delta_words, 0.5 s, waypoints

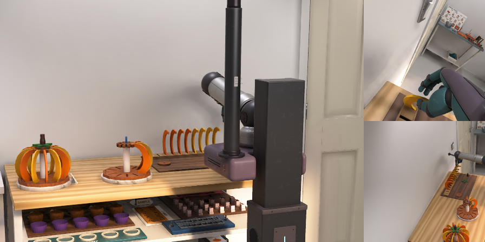R 231 487 2833, -6 98 18, 95 0 33, 14, tips 15 32 124, 24 61 126, 6 61 125, -10 40 66, -21 39 59. Base. Camera 637, 0 17 99, 100 0 0

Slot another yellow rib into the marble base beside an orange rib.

R down 22 near 1 close 2t500502500i500497500m500498500r500500500l500500500 B500500500
